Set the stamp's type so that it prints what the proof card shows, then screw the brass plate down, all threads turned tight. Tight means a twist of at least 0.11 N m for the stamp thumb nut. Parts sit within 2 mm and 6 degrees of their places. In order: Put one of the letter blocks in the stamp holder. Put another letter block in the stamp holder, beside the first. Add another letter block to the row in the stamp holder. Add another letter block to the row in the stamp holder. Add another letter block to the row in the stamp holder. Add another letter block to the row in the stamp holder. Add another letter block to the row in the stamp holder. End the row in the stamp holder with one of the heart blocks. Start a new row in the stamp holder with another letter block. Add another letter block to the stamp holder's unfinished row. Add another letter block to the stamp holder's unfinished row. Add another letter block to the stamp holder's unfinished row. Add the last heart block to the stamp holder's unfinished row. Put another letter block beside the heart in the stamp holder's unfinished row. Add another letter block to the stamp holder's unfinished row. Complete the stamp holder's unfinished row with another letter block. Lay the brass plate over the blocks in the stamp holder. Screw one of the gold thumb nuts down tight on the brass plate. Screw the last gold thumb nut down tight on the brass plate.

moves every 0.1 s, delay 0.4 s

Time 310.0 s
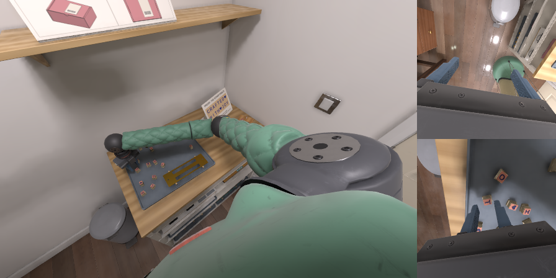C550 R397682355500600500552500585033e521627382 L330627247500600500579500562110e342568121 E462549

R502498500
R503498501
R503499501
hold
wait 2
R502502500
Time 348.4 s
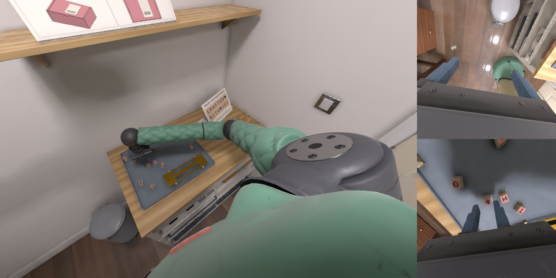C550 R410682365500600500588500547030e536632381 L329627247500600500579500562110e342568121 E462549

R502501500
R502504501
R502508501
R501511500
R501513499
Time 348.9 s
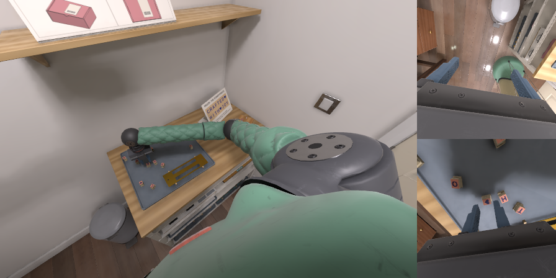C550 R411682365500600500588500547030e536632381 L329627247500600500579500562110e342568121 E462549

R501513499
R501510499
R501505500
R501501500
hold
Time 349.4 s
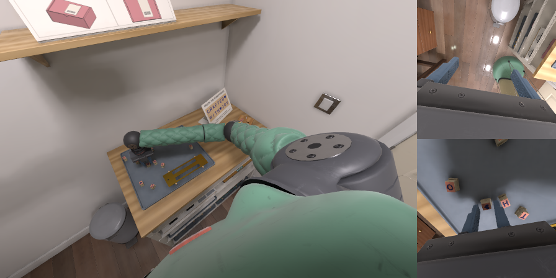C550 R411688365500600500588500547030e537634380 L329627247500600500579500562110e342568121 E462549

R502499500500500500479
hold
hold
hold
hold
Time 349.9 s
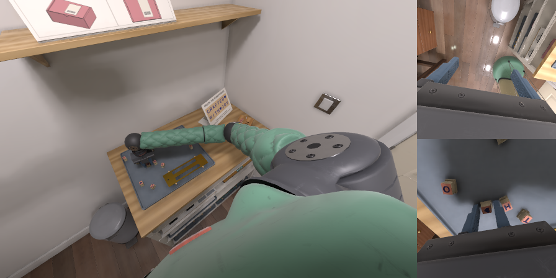C550 R411691365500600500588500547030e537635379 L329627247500600500579500562110e342568121 E462549

hold
R501495499
R501489499
R502478500
R504469502e496489509
R511469505500498500500
R520474509500495500500
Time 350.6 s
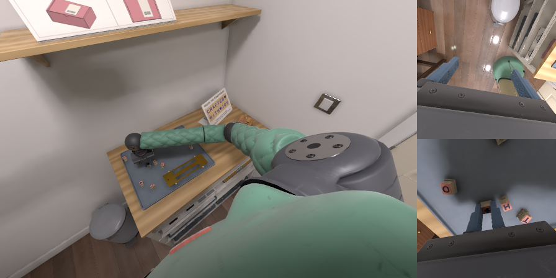C550 R411691365500600500588500547018e537635379 L329627247500600500579500562110e342568121 E462549

R534485515500491500500
R546494521500487500500
R554498525500483500500
R558499526500478499500e552475511
R560499527500474499500e554471510
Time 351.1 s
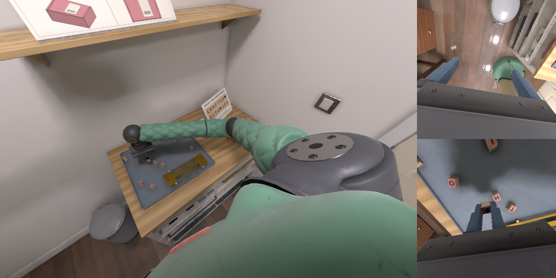C550 R415677367500600500587500550018e541629384 L330627247500600500579500562110e342568121 E462549

R560499528499471500500e555469507
R560499528499469500500
R559498527500469500500
R560499527500468500500
R561499528500468499500
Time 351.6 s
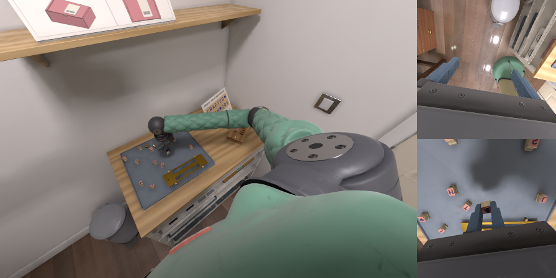C550 R443676380500600501563500577018e569617389 L329627247500600500579500562110e341568121 E462549

R561499529500468499500
R560499528500468500500
R561499528500468500500
R560499528500468500500
R560499528500469500500
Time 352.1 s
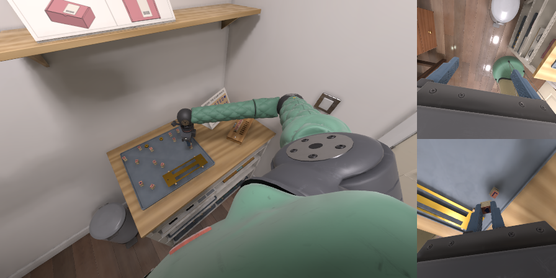C550 R475676395500600500509500600018e600599388 L329627247500600500579500562110e341568121 E462549

R560499528500469500500
R559499527500471500500
R559499527500473500500
R557499526500478500500
R554499525500481500500
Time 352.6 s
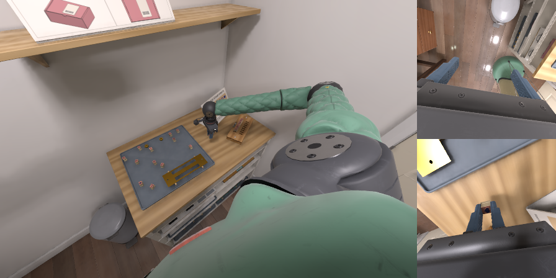C550 R507676410500600500452500588018e623581380 L328627247500600500579500562110e340568121 E462549

R544501520501487500500
R532503514501492500500
R519505508500495500500
R510507504500497500500
R504505501
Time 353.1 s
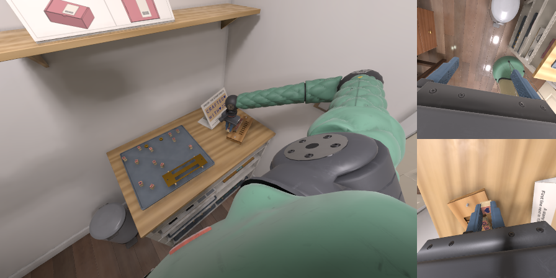C550 R538676424500600499417500556018e638566370 L328627247500600500579500562110e340568121 E462549

R501501499
hold
hold
hold
R500499499
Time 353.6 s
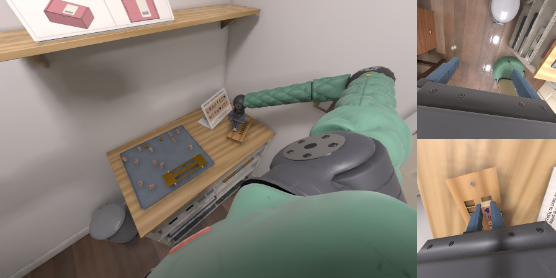C550 R548679429500600500413500549018e641564368 L328627247500600500579500562110e340568121 E462549

hold
R499499499
hold
R499499498
hold
R500498499
hold
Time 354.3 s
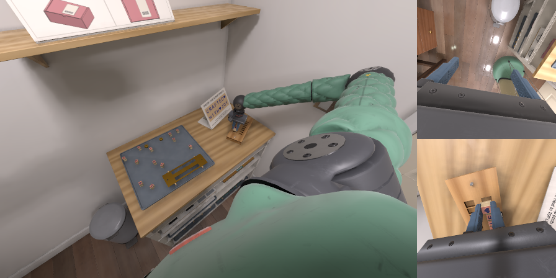C550 R548680429500600500413500549018e641564368 L328627247500600500579500562110e340568121 E462549

R501501500
R501505500
R500507499
R500508499
R500507499
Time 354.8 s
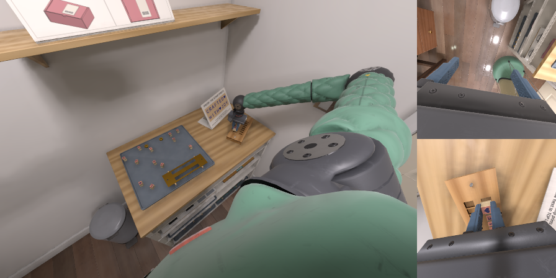C550 R547680429500600500413500549018e641564368 L328627247500600500579500562110e340568121 E462549

R501505499
R501504499
R500504499
R500503499
R500503499
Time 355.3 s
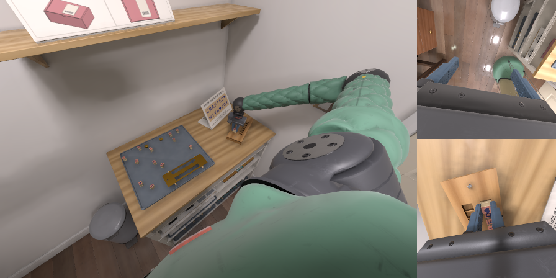C550 R547684429500600500413500549018e640566369 L328627247500600500579500562110e340568121 E462549

hold
hold
R501500499500500500510
R501500499500500500509
hold
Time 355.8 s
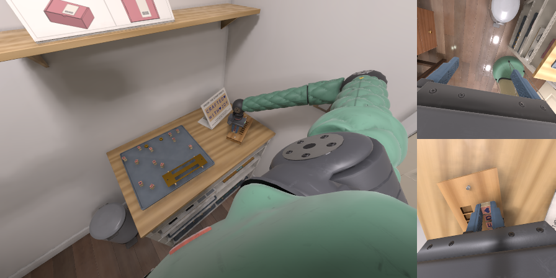C550 R547687429500600500413500549018e639567370 L328627247500600500579500562110e340568121 E462549

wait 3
R500499499
Re496499504
hold
R500495500
R501493499
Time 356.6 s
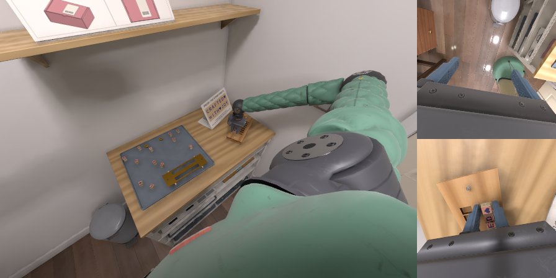C550 R547687429500600500413500549027e639568370 L328627247500600500579500562110e340568121 E462549

R500487499
R497482498500500500506
R490481497
R480484495
R465490492500501500500
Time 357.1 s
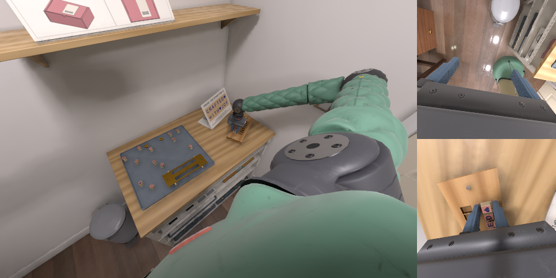C550 R548686429500600500413500549027e639566370 L328627247500600500579500562110e340568121 E462549

R453496489500502500500
R443499487500502500500
R440499487500502500500
R437498486500503500500
R439498485500504500500
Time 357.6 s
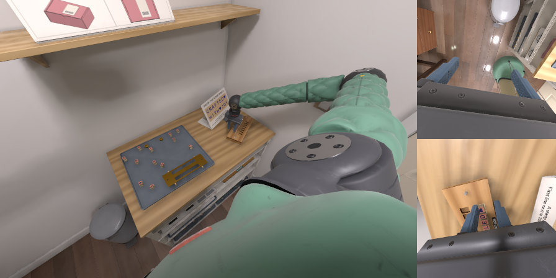C550 R538678427500600500413500549033e637567372 L328627247500600500579500562110e340568121 E462549

R438499485500504500500
R437499485500504500500e450529521
R438499486501503500500e449526519
R437499486501503501500e446526517
R437499486500504501500
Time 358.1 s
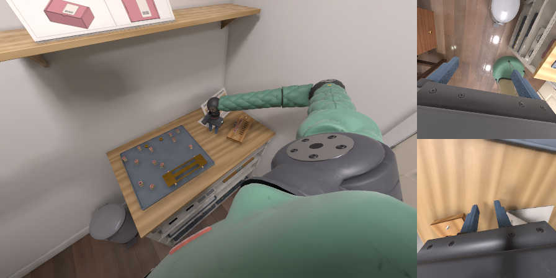C550 R506678420500600500416501554033e620583382 L328627247500600500579500562110e340568121 E462549

R438498486500504500500
R437498486500504500500
R438499486500504500500
R440499487501504500500
R439498486501504501500e438515504
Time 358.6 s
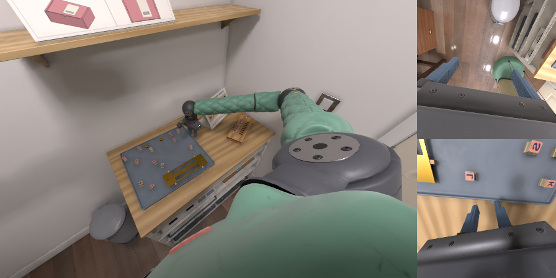C550 R472679413500600500420500560033e594597391 L329627247500600500579500562110e341568121 E462549

R439499486500504501500e436513502
R440499487500503501500e436512499
R438498486500503501500
R439498487500503500500
R442498487501503500500
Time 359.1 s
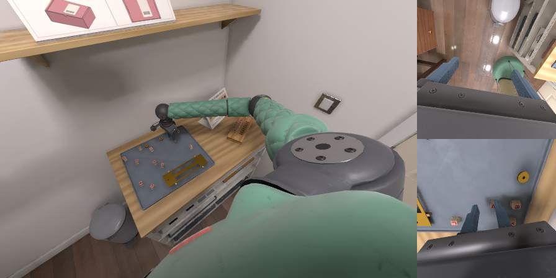C550 R438678406501600500425500566033e563607395 L329627246500600500579500562110e341568120 E462549

R444499487
R456502490500501501500
R469504493500501501500
R483506496
R492506497
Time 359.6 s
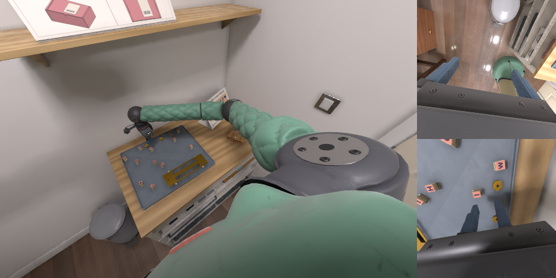C550 R404678399501600500429501570033e531612393 L329627247500600500579500562110e342567121 E462549

R499505500
R500502500
hold
hold
hold
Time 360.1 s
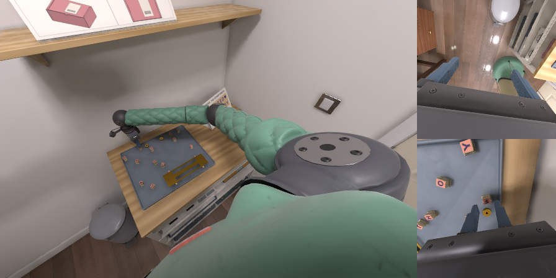C550 R389681396500600500430500571033e515614389 L330627247500600500579500562110e342567121 E462549

hold
hold
hold
R502498500
R503498500
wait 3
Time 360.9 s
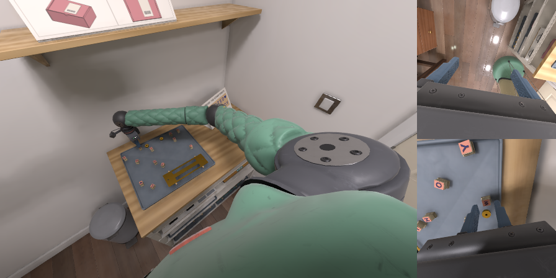C550 R388682396500600500430500571033e515614388 L330627247500600500579500562110e342567121 E462549

R502503500
R502507500
R501513500e491503495
R501516500500500500495
R501514500
R501510499 L502498496
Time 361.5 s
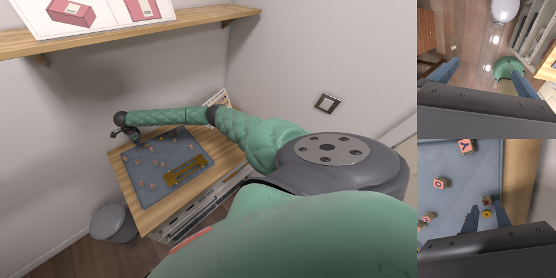C550 R389683396500600500430500571033e515615388 L330627247500600500579500562110e342567121 E462549

R502504499
hold
hold
R501499500500500500481
R501499500
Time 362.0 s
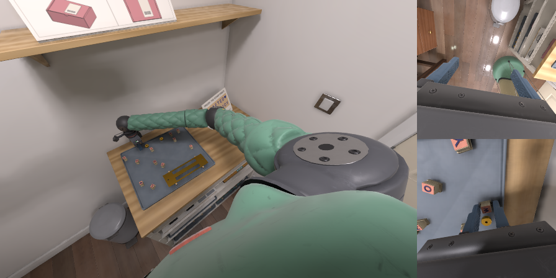C550 R389691396500600500430500571028e514617387 L330627247500600500579500562110e342567121 E462549

hold
hold
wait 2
R501495500
R502489500
R502478500
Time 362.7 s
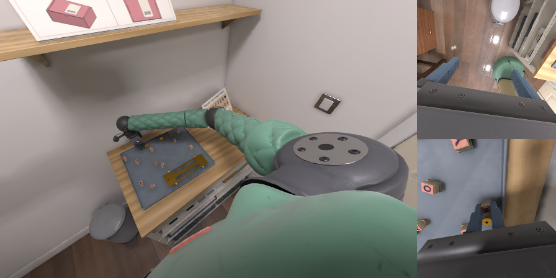C550 R389691396500600500430500571018e514617387 L330627247500600500579500562110e342568121 E462549

R504469500
R511468503500502500500
R522474506500504500500
R536484511500507500500
R547494515500510500500e538497509
R557498518500514500500
